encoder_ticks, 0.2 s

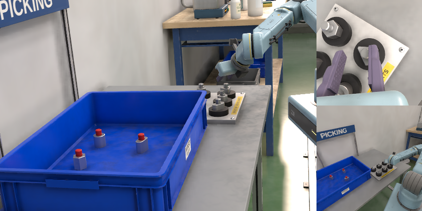R joints 102 79 77 146 79 -114 154, 319 -345 95, 29 -68 -67, -92 -39 0, 36. Torso joints 519. Base. Camera 652 1331 542, -4 -95 -30, -99 7 -8
3210,2948,2919,3712,2942,748,3797,36,519,0,0,2048

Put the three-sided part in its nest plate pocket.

3252,2903,3030,3694,3043,841,3666,36,518,0,0,2048
